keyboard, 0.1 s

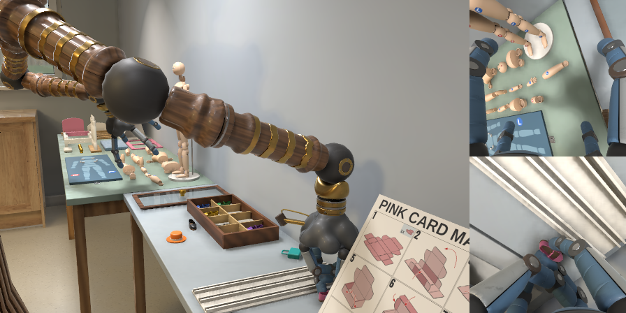R 199 477 861, 0 100 0, 95 0 31, 0, tips 0 35 115, 16 0 182, 0 -8 139, -16 0 182. L -385 319 1733, 38 78 49, 70 10 -70, 195, tips 0 110 179, 110 0 179, 0 -110 179, -110 0 179. Base. Camera 500, 0 21 98, 100 0 0

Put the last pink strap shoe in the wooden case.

R> a2 r6 w2 e2
